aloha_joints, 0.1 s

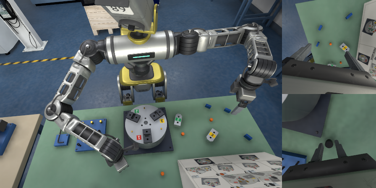R joints 65 34 -75 93 -111 91 -63, 462 -145 32, 0 0 -100, 88 48 0, 38. L joints 100 97 -90 126 -85 99 -82, 290 400 183, 0 0 -100, 93 -36 0, 110. Torso joints 395. Base. Camera 610 -21 757, -59 0 -81, 9 99 -6
[1.749, 1.701, -1.572, 2.200, -1.488, 1.728, -1.436, 1.00, 1.128, 0.592, -1.311, 1.617, -1.934, 1.590, -1.101, 0.34, 0.395, 0.000, 0.000, 0.000]

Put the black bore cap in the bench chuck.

[1.749, 1.701, -1.572, 2.200, -1.488, 1.728, -1.436, 1.00, 1.124, 0.592, -1.314, 1.614, -1.939, 1.584, -1.102, 0.34, 0.395, 0.000, 0.000, 0.000]
